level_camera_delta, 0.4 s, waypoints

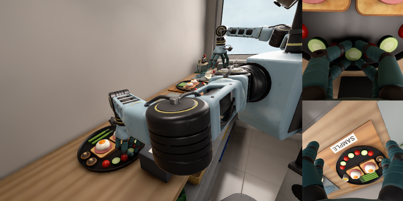R 462 199 1003, 0 100 0, -94 0 -35, 112, tips 19 -66 131, 19 66 131, -19 66 131, -19 -66 131. L -119 397 438, 1 100 0, 61 0 80, 3, tips 19 11 130, 19 -8 130, -19 -10 130, -19 12 130. Base. Camera 418, -3 39 92, 100 8 0

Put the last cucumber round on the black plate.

R500500500 L500502500500500500497t500498499i500503498m500504498r500495498 B500500500
